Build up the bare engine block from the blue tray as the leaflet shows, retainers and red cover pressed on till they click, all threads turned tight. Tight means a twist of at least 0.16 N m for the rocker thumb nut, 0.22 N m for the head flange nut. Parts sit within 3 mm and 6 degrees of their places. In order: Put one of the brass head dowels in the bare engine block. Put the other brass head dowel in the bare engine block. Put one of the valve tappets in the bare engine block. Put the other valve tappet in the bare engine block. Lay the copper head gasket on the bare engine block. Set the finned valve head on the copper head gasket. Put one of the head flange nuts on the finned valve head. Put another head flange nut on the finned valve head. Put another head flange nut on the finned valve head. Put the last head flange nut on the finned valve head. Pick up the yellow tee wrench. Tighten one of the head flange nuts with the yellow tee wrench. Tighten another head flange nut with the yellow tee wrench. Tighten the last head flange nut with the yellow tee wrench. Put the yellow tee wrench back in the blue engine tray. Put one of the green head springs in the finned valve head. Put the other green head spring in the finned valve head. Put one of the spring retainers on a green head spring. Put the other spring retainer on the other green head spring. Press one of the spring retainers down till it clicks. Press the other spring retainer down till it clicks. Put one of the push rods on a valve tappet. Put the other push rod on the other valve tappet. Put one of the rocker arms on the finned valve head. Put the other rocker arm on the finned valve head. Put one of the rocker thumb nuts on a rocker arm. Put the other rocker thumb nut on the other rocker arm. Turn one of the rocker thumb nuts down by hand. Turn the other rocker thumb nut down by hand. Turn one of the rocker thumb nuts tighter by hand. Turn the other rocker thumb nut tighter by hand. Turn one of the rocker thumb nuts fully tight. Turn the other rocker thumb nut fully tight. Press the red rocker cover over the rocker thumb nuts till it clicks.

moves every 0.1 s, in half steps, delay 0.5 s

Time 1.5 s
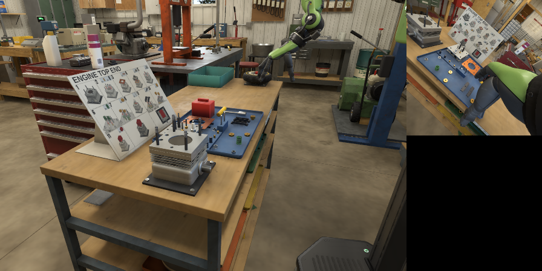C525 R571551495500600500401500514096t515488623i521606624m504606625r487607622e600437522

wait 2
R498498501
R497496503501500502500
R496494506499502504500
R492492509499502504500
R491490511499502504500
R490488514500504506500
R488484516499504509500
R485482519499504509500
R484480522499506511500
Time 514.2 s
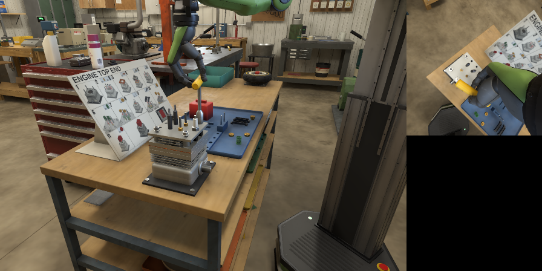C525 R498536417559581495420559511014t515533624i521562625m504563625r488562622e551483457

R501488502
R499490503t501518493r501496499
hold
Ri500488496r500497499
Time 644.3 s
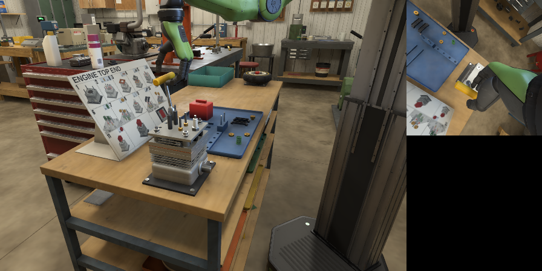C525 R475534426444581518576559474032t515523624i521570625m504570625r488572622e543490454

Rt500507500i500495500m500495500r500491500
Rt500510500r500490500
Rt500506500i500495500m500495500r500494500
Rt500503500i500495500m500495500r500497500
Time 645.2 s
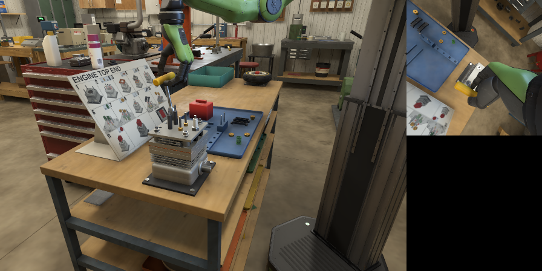C525 R475535426444581518576559473020t515530624i521565625m504565625r488563622e544490454

Rt500509498i500495499m500498500
R504500499
R510500497
R515500495499498498500i500494498m500498499
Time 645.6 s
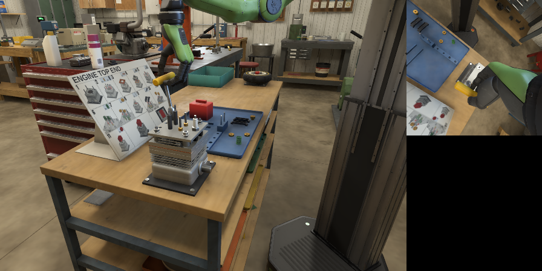C525 R475535426444581518576559474017t515531624i521563625m504564624r487562622e544490454

R519502494t500510497
R519502494498498501500
R515504495m500499500
R510504499499500498500
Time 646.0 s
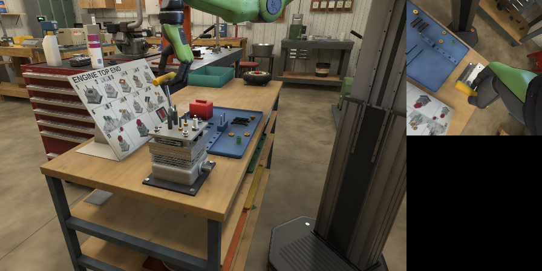C525 R475535426444581518576559473016t515532624i521562625m504563625r487561622e544491454

hold
hold
hold
hold
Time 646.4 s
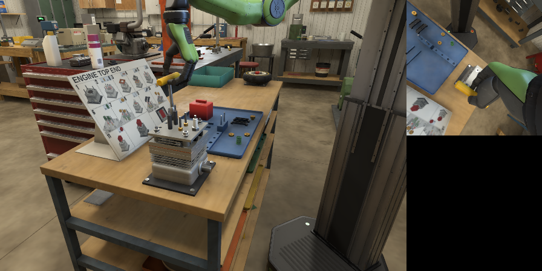C525 R479535425444581516577558474015t515532624i521562625m504562624r487560622e546493454

hold
R499506503t502515496i499491498m500496499r500498499
R499508504500504500500t502519494i499489497
R499508504502520499500m500496498
R498508501501538497500t502520493i500490496
R496508495501562497500
R495508491501580497500
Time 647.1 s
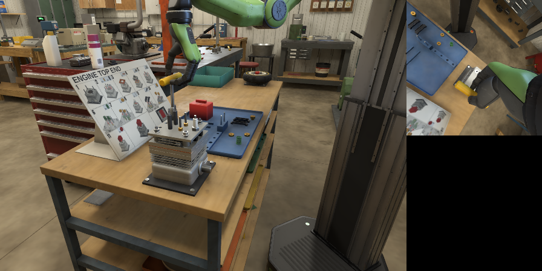C525 R480535425444581516577558474015t515532624i521562625m504562624r487560622e547494454

R496508489503590495500
R497508490503590497500
R496508493501576497500
R496508495502554499500
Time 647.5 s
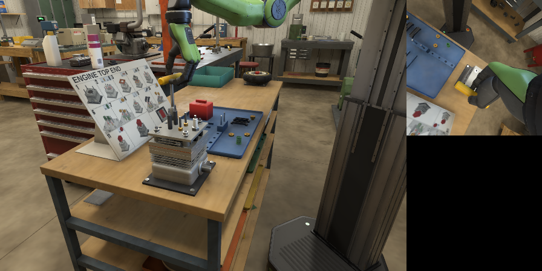C525 R480535426447581524573558463014t515532624i521561625m504561624r487559621e546493454

R499508496502530499500
hold
R502508499
R502508499500500500500
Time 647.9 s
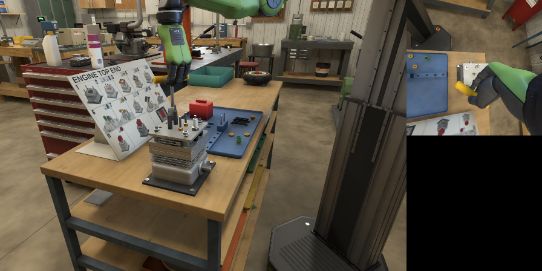C525 R480535425472582551539558429014t515532624i521561625m504561624r487559621e542486451

hold
Rr501500501
hold
R500508500502514499500
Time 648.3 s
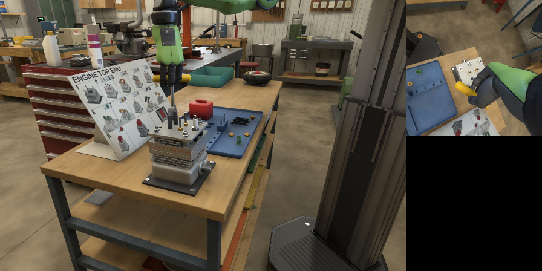C525 R480535425486581557520558421014t515532624i521561625m504561624r487559621e540482451

R497508499502544499500r500498499
R495508497502558499500
R497508497502538499500
hold
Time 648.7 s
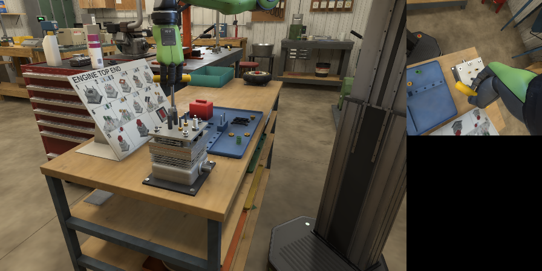C525 R480535425486581556520558421014t515532624i521561625m504561624r488560622e540483451

hold
hold
R497508499502534499500
R496508499502562499500
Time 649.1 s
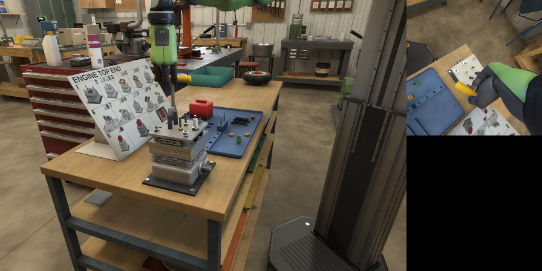C525 R480535425502581559497559419014t515532624i521561625m504561624r488560622e538479451

R496508499502548499500
hold
R500508500500504500500
hold
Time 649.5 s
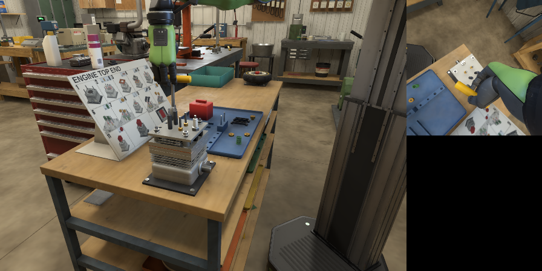C525 R480535424505581559494559419014t515532624i521561625m504561624r488560621e538478451

hold
hold
hold
hold
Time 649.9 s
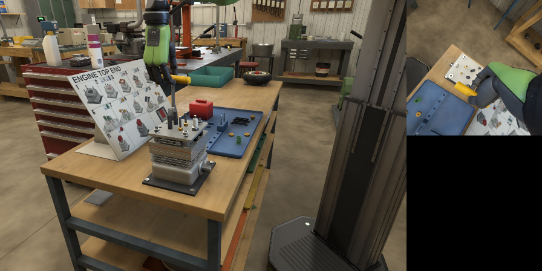C525 R480535424521580556473559424014t515532624i521561625m504561624r488560621e536474451

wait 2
Rt501510497i500495499m500499500r500499500
Rt500501500i500499500m500499500r500499500
Rt500499500i500502500m500502500r500502500
Rt500498500i500503500m500503500r500503500
Rt500498499i500505500m500505500r500505500
Rm500503500
Rt500497500r500505500
Rr500504500
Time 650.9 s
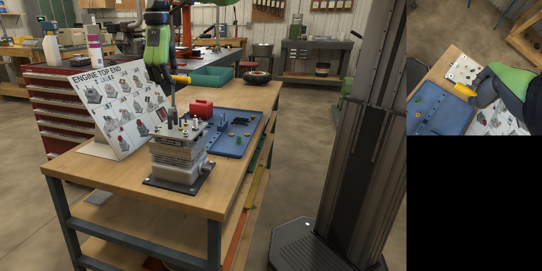C525 R480535424521580556472559424016t515530624i521561625m504561624r488560622e536474451

Ri500501501m500501501
Ri500502500m500502501
R499500498497500505500
R504500499494498513500i500501500
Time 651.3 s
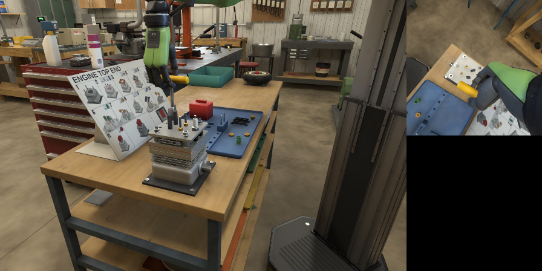C525 R480536424521580556472560425024t515527624i521566625m504566624r488566622e536475451

R510500499489496518500m500501501
R513500500488494523500
R513500500486492528500
R515502500484492530500
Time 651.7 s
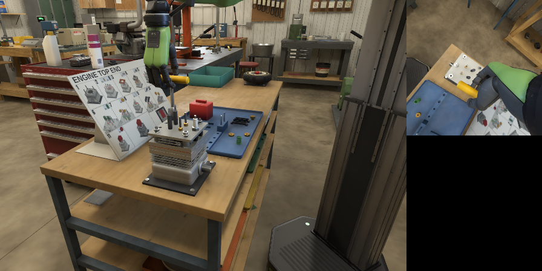C525 R480536424521581555472559424026t514526624i521567625m504567625r488568622e536475451

R515504500483492533500
R511504501488494527500
R504502501494498513500
hold
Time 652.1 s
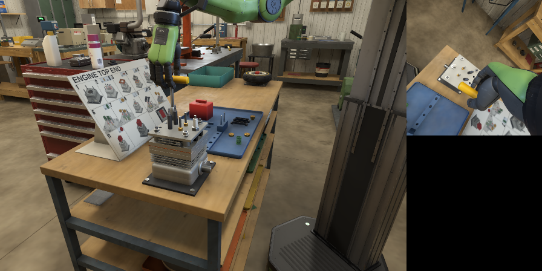C525 R481536423504588547466546418028t514526624i521568625m504568626r488568622e546494455

R497500499500500500500
hold
hold
hold
